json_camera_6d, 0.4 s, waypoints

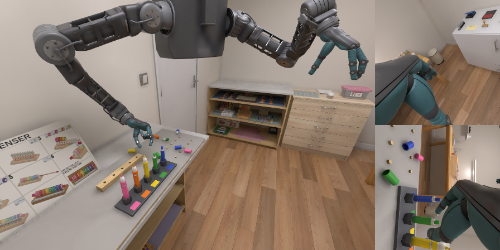R -201 91 800, 23 91 -34, 96 -16 22, 20, tips 15 23 125, 15 71 126, 6 43 74, -10 40 66. L 475 -170 555, 1 90 43, -56 -35 75, 96, tips 15 12 123, 21 -106 124, 4 -106 125, -13 -107 122. Base. Camera 570, -1 -90 -43
{"right": {"position": [-0.201, 0.091, 0.800], "rotation": [-0.146, 0.377, 0.915, 0.962, -0.161, 0.220], "gripper": 0.020, "thumb": [0.015, 0.023, 0.125], "index": [0.015, 0.071, 0.126], "middle": [0.006, 0.043, 0.074], "ring": [-0.010, 0.040, 0.066]}, "left": {"position": [0.475, -0.170, 0.555], "rotation": [-0.826, 0.253, -0.504, -0.564, -0.351, 0.748], "gripper": 0.096, "thumb": [0.015, 0.012, 0.123], "index": [0.021, -0.106, 0.124], "middle": [0.004, -0.106, 0.125], "ring": [-0.013, -0.107, 0.122]}, "base": [0.000, 0.000, 0.000]}

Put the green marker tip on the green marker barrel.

{"right": {"position": [-0.197, 0.075, 0.854], "rotation": [0.218, 0.023, 0.976, 0.974, 0.056, -0.219], "gripper": 0.020, "thumb": [0.015, 0.023, 0.125], "index": [0.015, 0.071, 0.126], "middle": [0.006, 0.043, 0.073], "ring": [-0.010, 0.040, 0.065]}, "left": {"position": [0.475, -0.170, 0.554], "rotation": [-0.826, 0.253, -0.504, -0.564, -0.351, 0.748], "gripper": 0.096, "thumb": [0.015, 0.012, 0.123], "index": [0.021, -0.106, 0.124], "middle": [0.004, -0.106, 0.125], "ring": [-0.013, -0.107, 0.122]}, "base": [0.000, 0.000, 0.000]}
